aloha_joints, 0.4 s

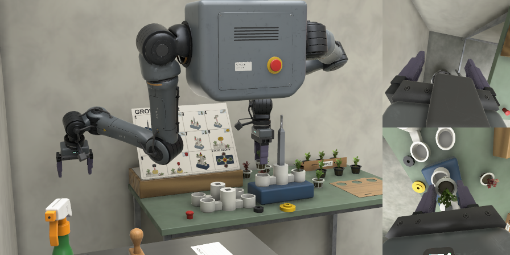R joints 78 50 -109 124 -70 -22 -102, 322 -223 159, 0 0 -100, 99 -11 0, 47. L joints 15 -11 38 104 55 -88 -95, 448 460 151, 43 0 -90, 0 -100 0, 94. Torso joints 559. Base. Camera -1333 606 624, 93 -31 -18, -32 -95 -2
[0.261, -0.187, 0.671, 1.815, 0.967, -1.536, -1.658, 1.00, 1.359, 0.874, -1.906, 2.166, -1.223, -0.389, -1.783, 0.50, 0.559, 0.000, 0.000, 0.000]

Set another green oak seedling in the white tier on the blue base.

[0.261, -0.188, 0.671, 1.815, 0.967, -1.536, -1.658, 1.00, 1.344, 0.879, -1.925, 2.201, -1.212, -0.426, -1.889, 0.50, 0.559, 0.000, 0.000, 0.000]
